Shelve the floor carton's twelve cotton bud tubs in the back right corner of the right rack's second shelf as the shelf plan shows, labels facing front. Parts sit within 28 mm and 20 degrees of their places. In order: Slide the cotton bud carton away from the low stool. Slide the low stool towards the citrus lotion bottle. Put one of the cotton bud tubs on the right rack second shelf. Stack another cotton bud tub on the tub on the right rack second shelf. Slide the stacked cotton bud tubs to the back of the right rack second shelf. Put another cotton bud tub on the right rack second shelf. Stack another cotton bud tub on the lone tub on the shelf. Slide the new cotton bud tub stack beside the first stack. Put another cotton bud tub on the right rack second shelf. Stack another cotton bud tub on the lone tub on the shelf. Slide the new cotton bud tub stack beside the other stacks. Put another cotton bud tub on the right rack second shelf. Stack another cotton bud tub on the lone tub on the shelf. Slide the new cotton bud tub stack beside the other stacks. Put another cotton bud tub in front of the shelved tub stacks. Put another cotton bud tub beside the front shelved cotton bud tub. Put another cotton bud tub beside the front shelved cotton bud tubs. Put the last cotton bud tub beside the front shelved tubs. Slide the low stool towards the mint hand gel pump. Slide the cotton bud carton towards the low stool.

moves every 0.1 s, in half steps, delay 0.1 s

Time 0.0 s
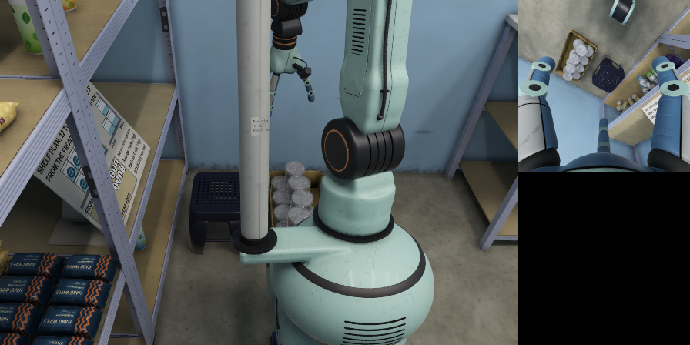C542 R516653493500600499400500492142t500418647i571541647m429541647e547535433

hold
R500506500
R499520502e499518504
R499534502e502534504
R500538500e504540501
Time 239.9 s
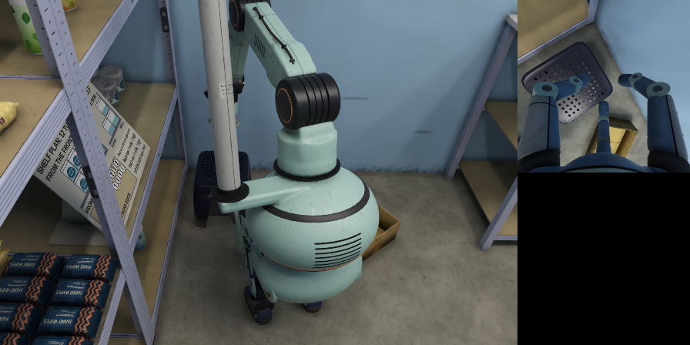C542 R468753603484592536587496549050t500467647i529516647m472516647e494617546

R503524499
R501508498
hold
hold
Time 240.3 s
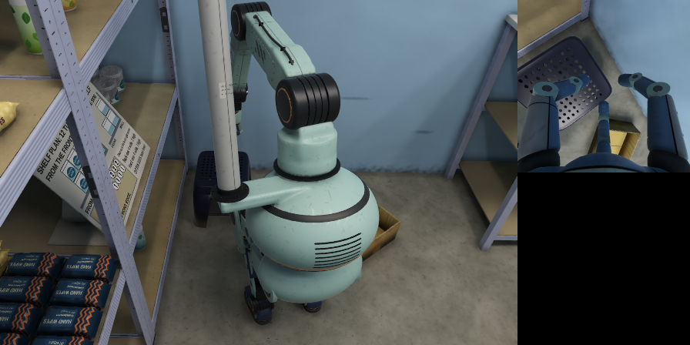C542 R471760604485591538588495548050t500467647i529516647m472517647e494623547

B501500500
B510499500
B524498500
B536497499
B539497499
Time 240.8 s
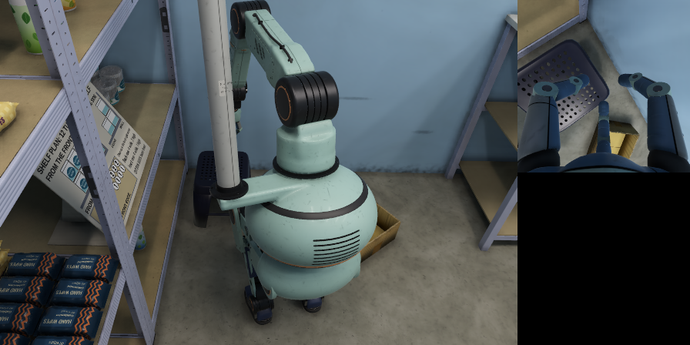C542 R470759608485591538588495548050t500467647i529516647m472517647e493623552

B529497500
B513499500
hold
hold
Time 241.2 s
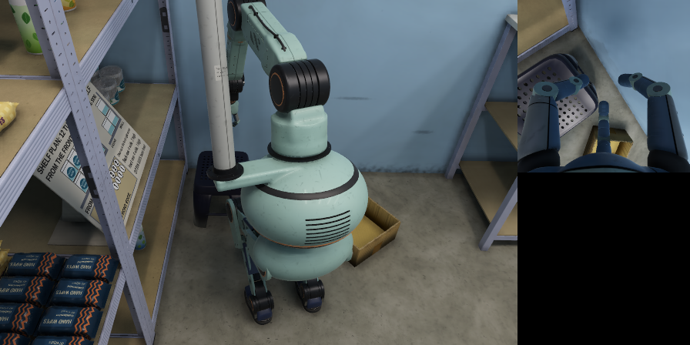C542 R467760621485592537588495548050t500467647i529516647m472517647e491623564

hold
hold
hold
R500514500502500501500
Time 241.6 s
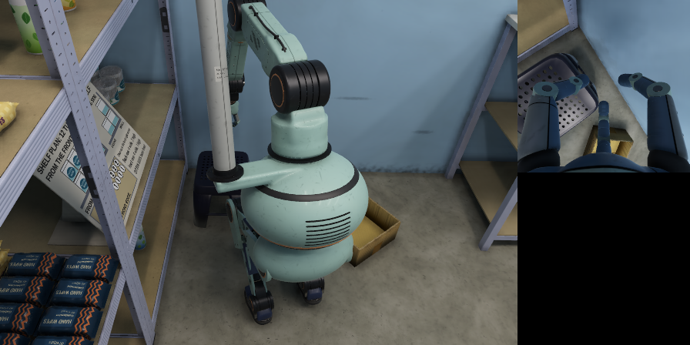C542 R467759620485591538588495547050t500467647i529516647m472517647e491623564

R500534500502500504500
R502562501504500508500
R500582507503500509500
R489574534500500500500
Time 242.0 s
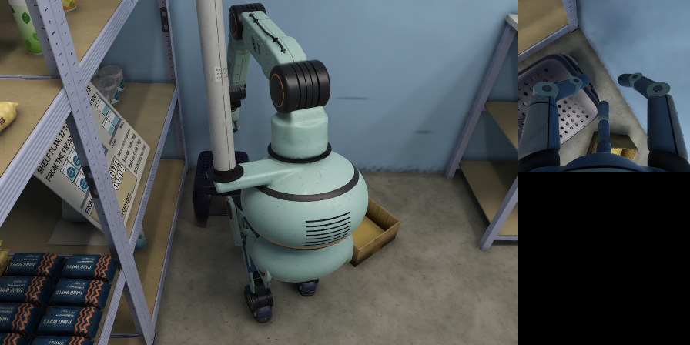C542 R467770621482590540588497547050t500467647i529516647m472517647e492630565

R480556557497498491500
R485556543
R495564518501498496500
R501566506
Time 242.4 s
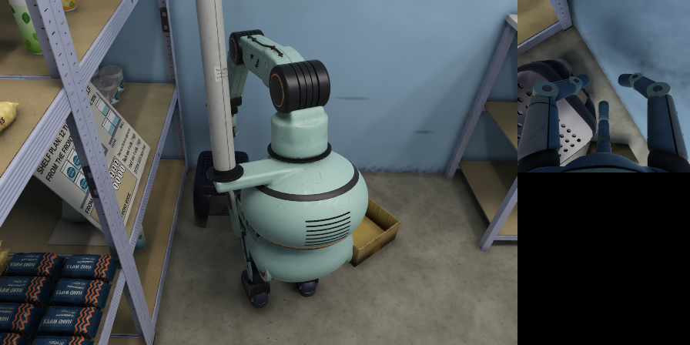C542 R464784629484591538587495549050t500467647i529516647m471517647e492650563

R501560503
R502554501
R502550501
R502536501
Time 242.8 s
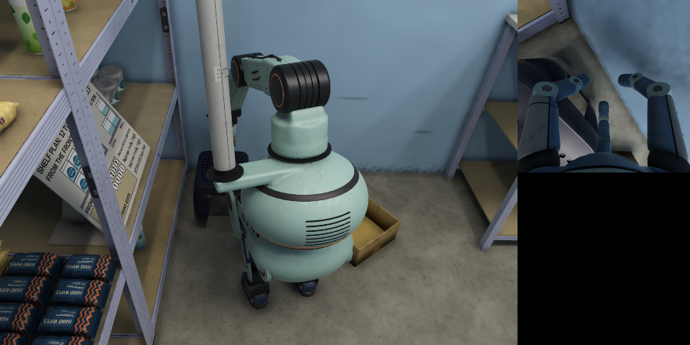C542 R464797630485591538587494549050t500467647i529516647m471517647e493668559

R501522498
R500512500500500500500
R500504500
hold
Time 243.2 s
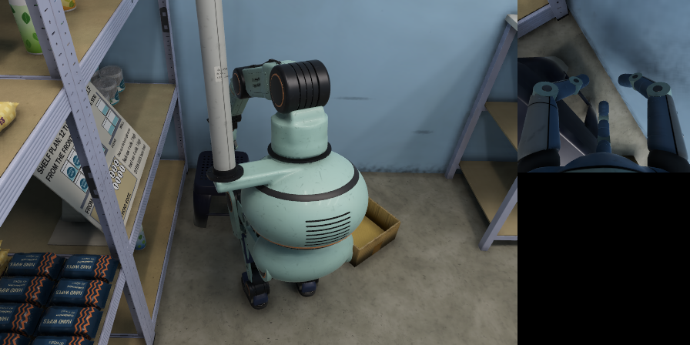C542 R464801630485591538587494549050t500467647i529516647m471517647e494676555

hold
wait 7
B499500500
B498501500
hold
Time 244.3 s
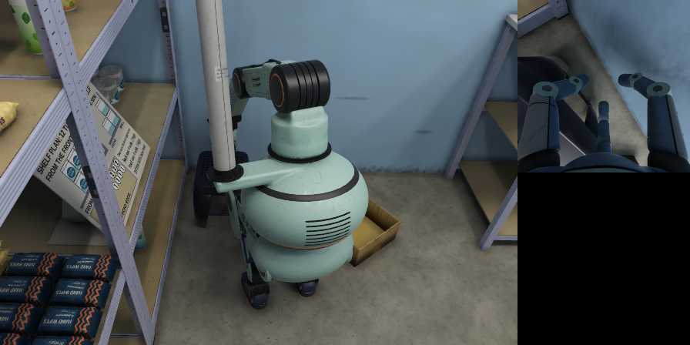C542 R464801630485591538587494549050t500467647i529516647m471517647e494676555

B498501500
hold
B498501500
B497501500
